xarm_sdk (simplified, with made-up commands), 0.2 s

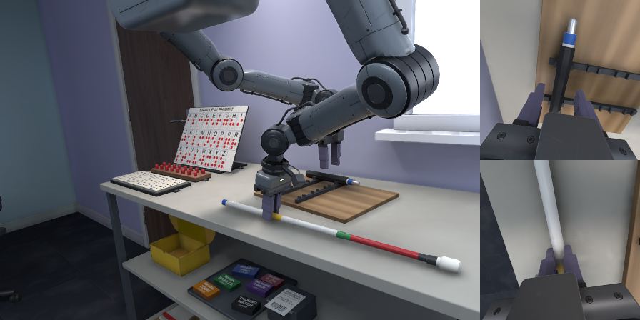R 188 -28 21, 0 18 -98, 100 -1 0, 16. L 518 -19 87, 0 0 -100, -99 14 0, 50. Base. Camera -459 -585 358, 69 70 -21, 70 -71 -8
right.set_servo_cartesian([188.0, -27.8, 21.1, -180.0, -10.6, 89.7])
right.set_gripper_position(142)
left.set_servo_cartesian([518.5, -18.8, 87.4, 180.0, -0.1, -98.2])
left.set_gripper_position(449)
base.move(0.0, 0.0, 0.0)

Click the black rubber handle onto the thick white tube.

right.set_servo_cartesian([188.1, -27.6, 21.3, -180.0, -10.8, 89.7])
right.set_gripper_position(0)
left.set_servo_cartesian([517.7, -19.5, 73.4, 180.0, -0.2, -98.3])
left.set_gripper_position(323)
base.move(0.1, 0.0, 0.0)
